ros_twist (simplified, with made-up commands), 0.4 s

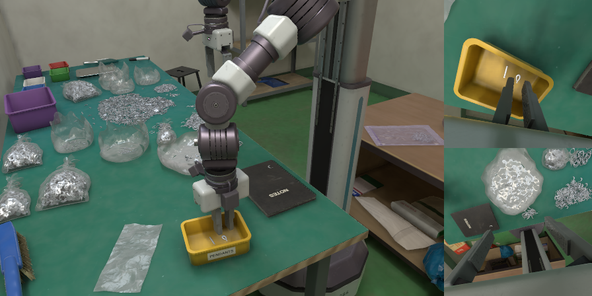R 378 12 1005, 0 0 -100, -1 -100 0, 104. L 551 367 777, 0 0 -100, -100 -6 0, 17. Camera 781 885 1303, -36 -79 -49, -90 44 -5

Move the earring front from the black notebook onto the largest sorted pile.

right_twist: {linear: {x: -0.003, y: 0.003, z: 0.238}, angular: {x: 0.00, y: -0.01, z: -0.14}}
right_gripper: {position: 0.104}
left_twist: {linear: {x: -0.128, y: -0.096, z: 0.096}, angular: {x: 0.00, y: -0.01, z: 0.02}}
left_gripper: {position: 0.023}
